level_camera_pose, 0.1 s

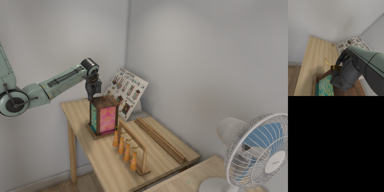R -260 468 999, 0 100 4, -3 -4 100, 8, tips 22 37 128, 24 75 130, 8 54 78, -14 51 69. Base. Camera 660, 4 39 92, 99 -10 0
R435617500500600504497496600008t500500500i500500500m500500500r500500500 B500500500

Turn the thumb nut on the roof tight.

R435617500502600504525496597000t501505498i500496498m500500498r500501499
